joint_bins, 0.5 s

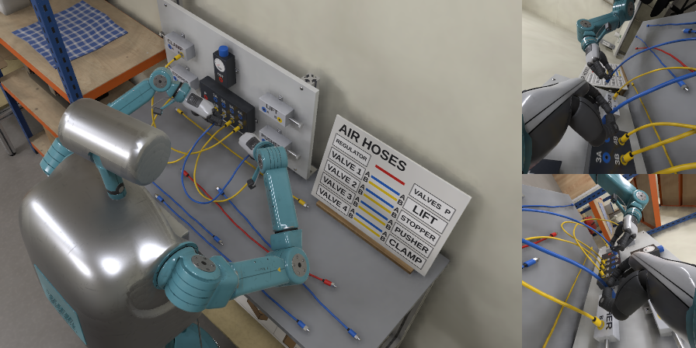R joints 57 13 -46 98 55 -62 -34, 540 54 178, 43 24 -87, 7 95 29, 0, tips 18 37 106, 19 54 108, 6 45 62. L joints 43 45 -20 101 90 -69 -63, 539 214 187, 44 -23 -87, -9 95 -30, 0, tips 17 -37 106, 19 -53 108, 7 -45 62. Torso joints 300. Base. Camera -196 -692 1337, 46 45 -77, 70 -72 0

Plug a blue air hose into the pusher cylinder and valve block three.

127 105 117 84 119 154 112 0 128 129 128 128 127 128 128 128 128 132 125 130 95 137 122 97 0 128 128 128 128 128 128 128 128 128 128 128 128 128
